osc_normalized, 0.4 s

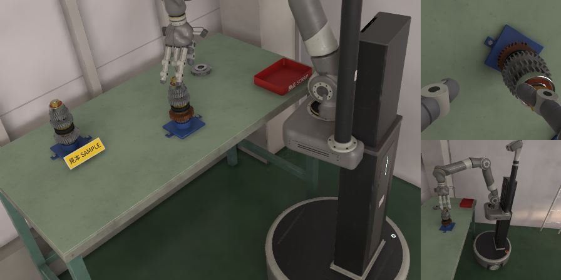R 552 159 229, 0 0 -100, -27 96 0, 67, tips 0 -50 176, 30 125 157, 0 41 177, -30 123 159. Base. Camera -527 1307 1094, 52 -59 -61, -80 -59 -11

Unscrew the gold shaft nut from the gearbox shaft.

[0.179, 0.099, -0.005, 0.000, 0.000, 0.000, 0.03, 0.000, 0.000, 0.000, 0.000, 0.000, 0.000, 0.000, 0.027, 0.005, 0.000, 0.000, 0.000, 0.000, 0.000, 0.000]
